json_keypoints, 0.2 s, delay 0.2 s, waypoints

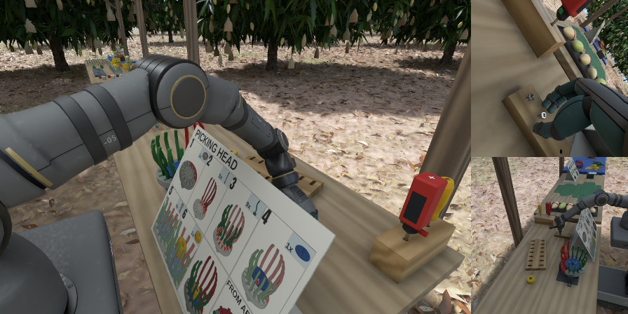R 569 54 40, -8 -2 -100, 20 -98 0, 26, tips 12 20 105, 20 58 105, 6 58 105. Base. Camera 210 -277 479, 43 78 -46, 87 -49 0
{"arm": {"points": [579.0, 56.1, 159.9, 564.3, 76.4, 40.3, 573.4, 31.4, 40.3], "thumb": [12.3, 19.9, 104.9], "index": [19.9, 58.5, 105.1], "middle": [5.7, 58.2, 105.2]}, "base": [0.0, 0.0, 0.000]}

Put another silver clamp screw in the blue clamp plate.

{"arm": {"points": [579.2, 55.3, 158.9, 565.9, 68.5, 39.3, 572.1, 37.9, 39.3], "thumb": [12.3, 27.6, 104.3], "index": [19.9, 52.1, 105.1], "middle": [5.8, 50.0, 105.2]}, "base": [0.0, 0.2, 0.000]}
